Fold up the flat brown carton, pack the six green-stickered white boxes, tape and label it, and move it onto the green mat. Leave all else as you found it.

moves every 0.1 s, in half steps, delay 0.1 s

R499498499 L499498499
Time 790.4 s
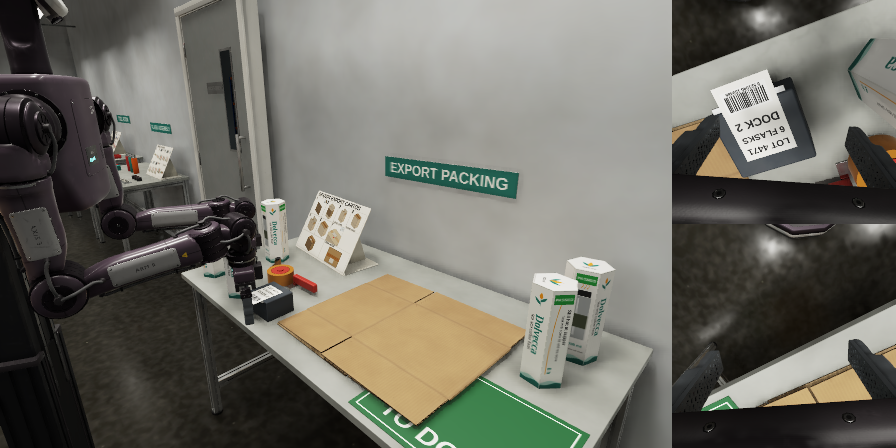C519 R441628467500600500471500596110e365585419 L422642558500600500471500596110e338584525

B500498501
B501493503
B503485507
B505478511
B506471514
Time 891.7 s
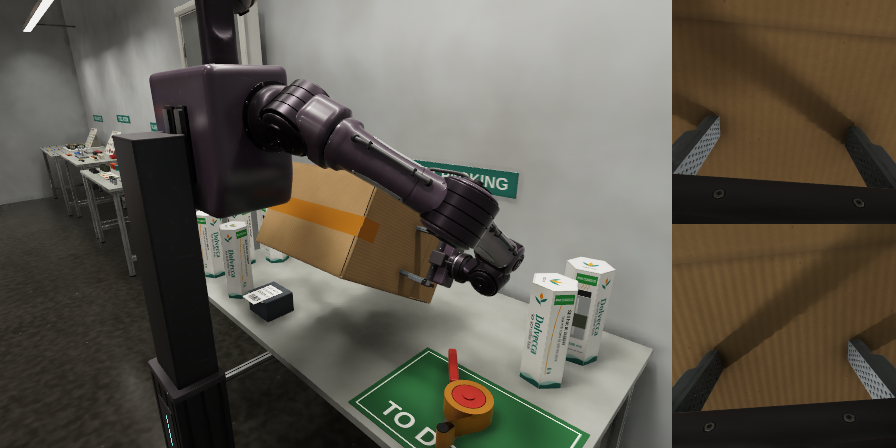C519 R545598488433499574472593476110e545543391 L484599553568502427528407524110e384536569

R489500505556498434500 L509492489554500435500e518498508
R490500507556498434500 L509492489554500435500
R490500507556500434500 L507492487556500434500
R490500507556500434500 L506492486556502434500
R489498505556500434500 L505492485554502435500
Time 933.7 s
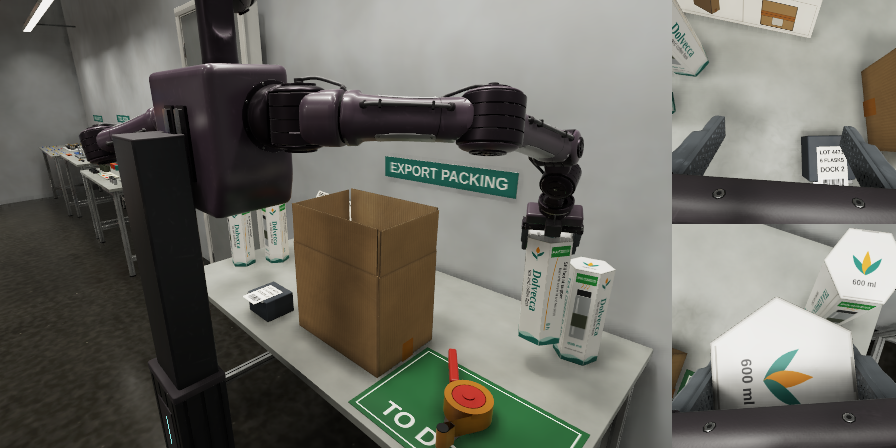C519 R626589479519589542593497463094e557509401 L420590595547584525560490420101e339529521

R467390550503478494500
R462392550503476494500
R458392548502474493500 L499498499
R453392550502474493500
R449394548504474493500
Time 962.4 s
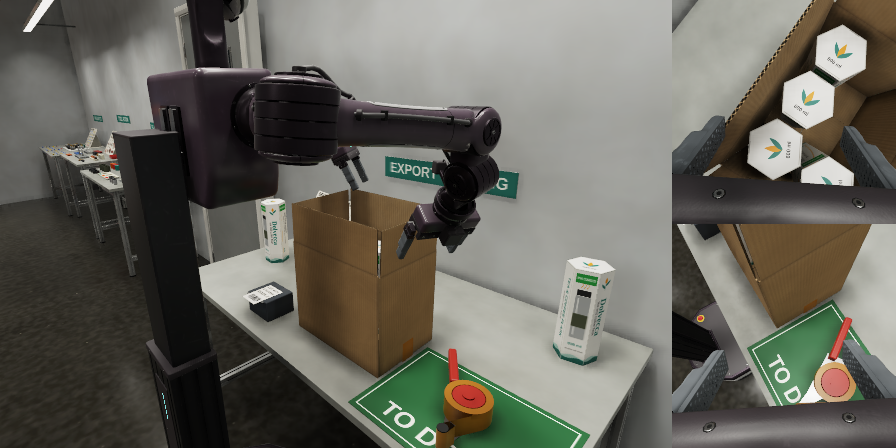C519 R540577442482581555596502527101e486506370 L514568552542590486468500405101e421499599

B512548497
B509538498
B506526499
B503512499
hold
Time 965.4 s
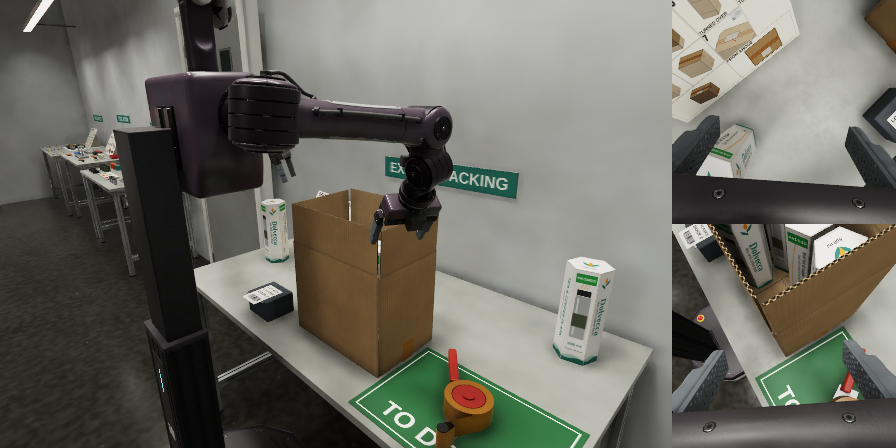C519 R531578456482581556596503527101e476506387 L447582645527596495486499401110e363506616

L432526591504488513500
L432532589501486516500
L437536584501486518500
L443552576503480527500
L452558559503476533500
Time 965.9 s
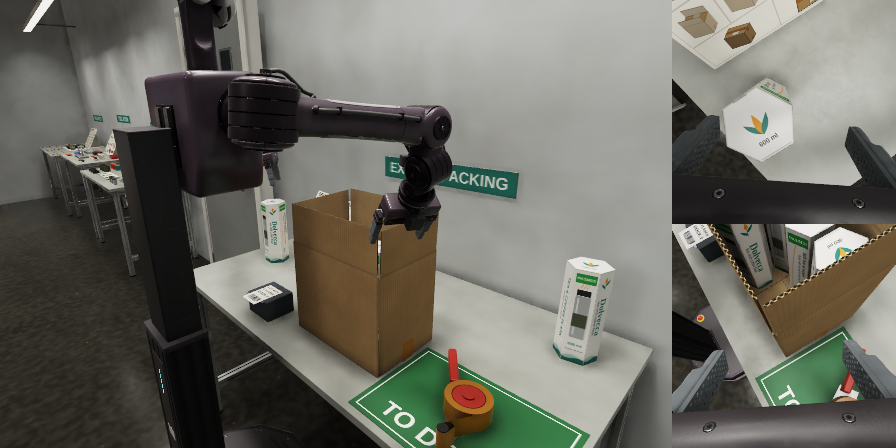C519 R531577456482581556596503527101e476506387 L429593669510599498500498400110e372507619

L474538533504484521500
L493510510
L497498497501500501500
hold
L497498497
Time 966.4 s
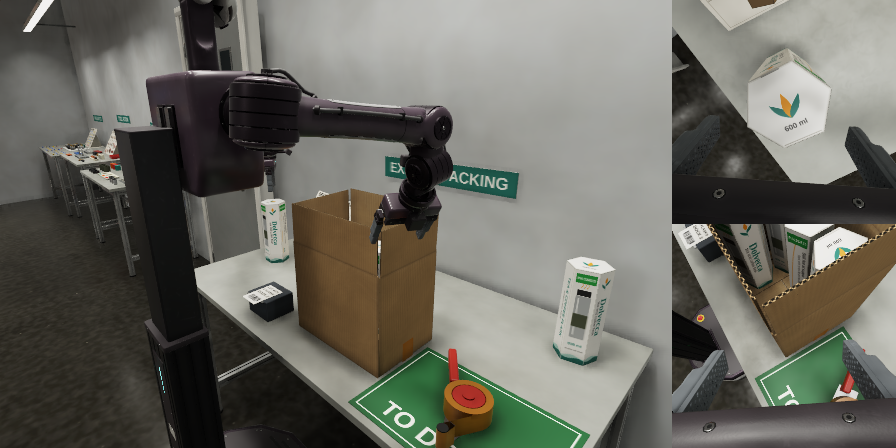C519 R531578456482581556596503527101e476505387 L425597673501600500507500400110e378508620

L499506499
L500540497
L500572494501498501500
L499584493
L497580494500498500500
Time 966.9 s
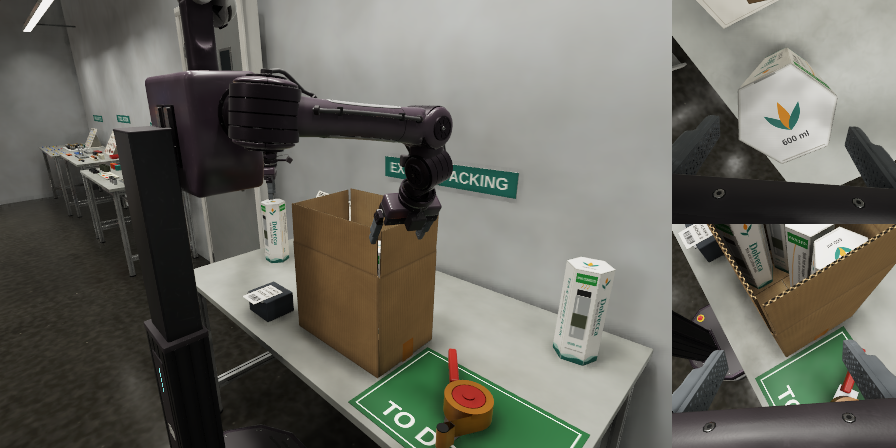C519 R532578456482581556596503527101e476506387 L425611673500600500508500400110e381513620

L496566496e527522499
L497548497500500500460e524520499
L499528499501500499460e514514500
L499516499501500499460e508510500
L499504499500500500460
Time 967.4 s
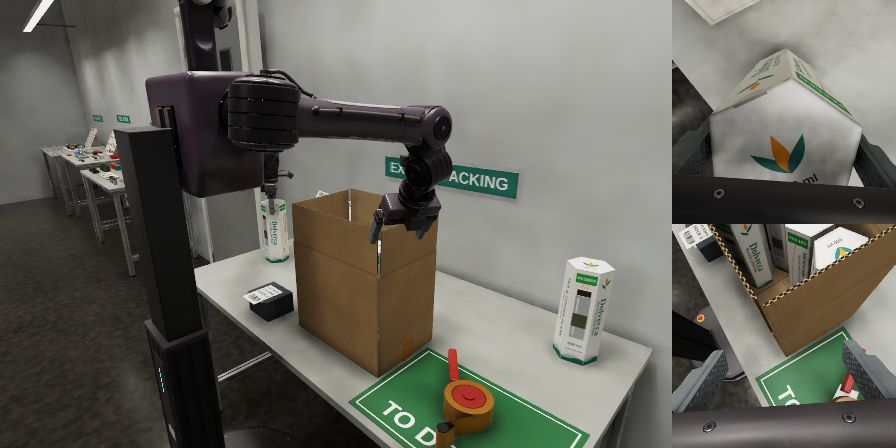C519 R531578456482581556596503527101e476506387 L425623672500600500508500400095e385518620

L499502499500500500460
L499502499500500500490
L499502499500500500490
L499502499500500500490
L499500499
L499494499
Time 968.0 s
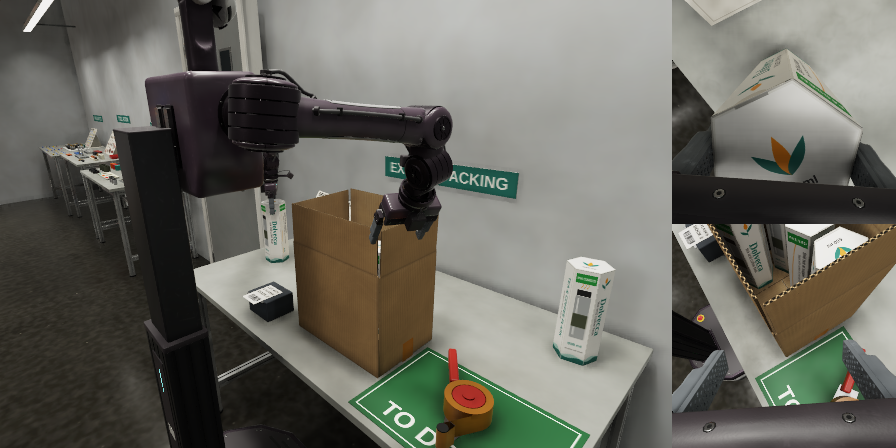C519 R531578456482581556596503527101e476506387 L425623672500600500509500400093e386518620

L499482499
L499450499
L499426499
L499446496
L497476494
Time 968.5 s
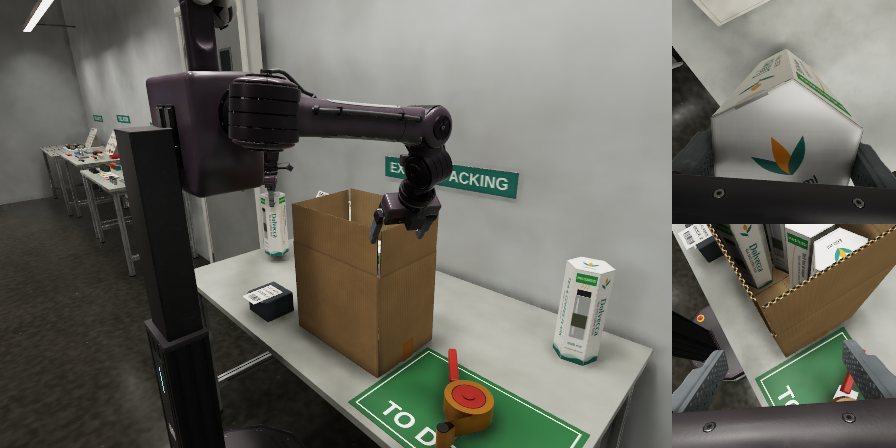C519 R531577456482581556596503527101e476506387 L425612673500600500509500400093e382513620

hold
hold
hold
hold
hold
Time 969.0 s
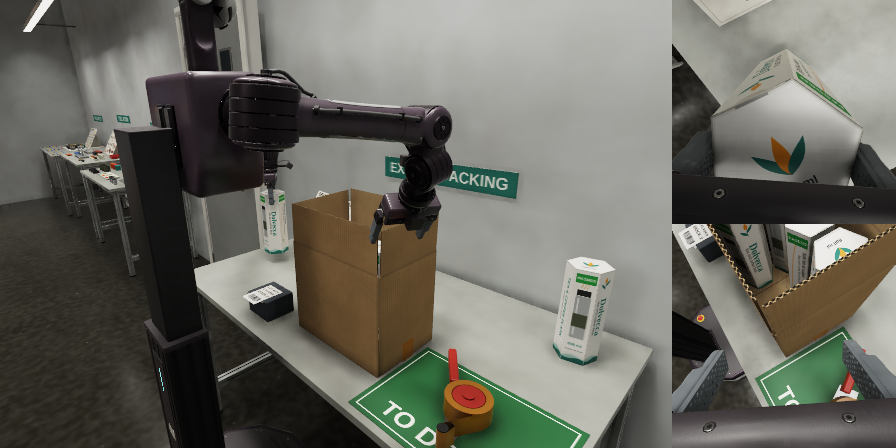C519 R532578457482581556596503527101e476506387 L425612673500600500508500400093e381513620

L499494496
hold
hold
hold
L500496497 B498497497
B493487489
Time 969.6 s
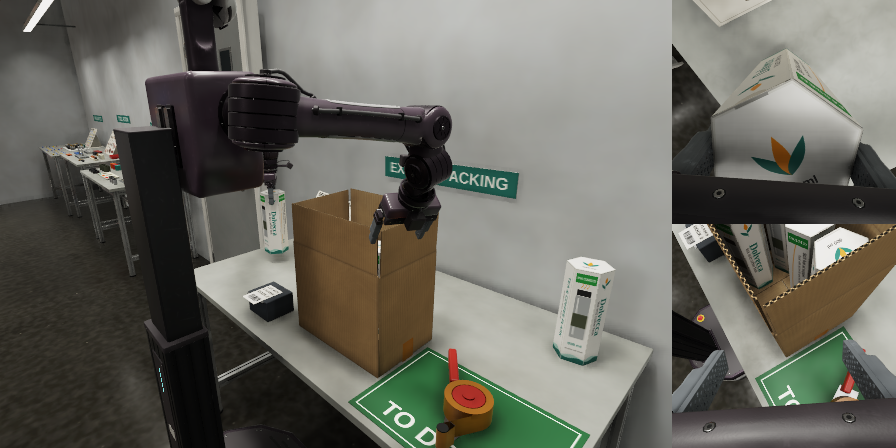C519 R531578456482581556596503527101e476506386 L425612672500600500508500400093e382513620

B486473477
B480461467
B476454460
B474452459
B476454461
